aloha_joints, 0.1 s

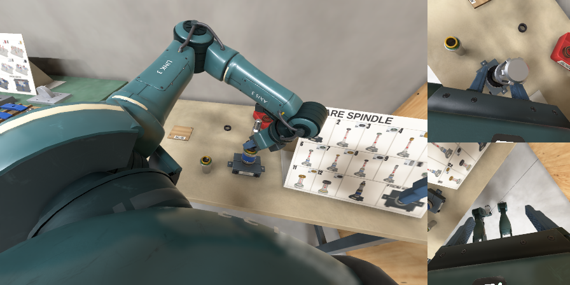R joints 110 44 -89 113 -71 98 -109, 387 -155 274, 0 0 -100, 0 -100 0, 110. L joints 106 30 -114 112 -96 102 157, 421 212 148, 11 55 -82, 98 -20 0, 45. Torso joints 336. Base. Head 46 46. Camera 85 58 505, 48 50 -72, 72 -69 0
[1.845, 0.528, -1.993, 1.959, -1.681, 1.781, 2.745, 0.41, 1.920, 0.764, -1.545, 1.976, -1.231, 1.711, -1.901, 1.00, 0.336, 0.000, 0.000, 0.000, 0.804, 0.803]

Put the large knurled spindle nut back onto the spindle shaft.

[1.874, 0.602, -2.024, 2.116, -1.850, 1.686, 2.508, 0.32, 1.920, 0.761, -1.545, 1.972, -1.231, 1.712, -1.901, 1.00, 0.336, 0.000, 0.000, 0.000, 0.803, 0.803]
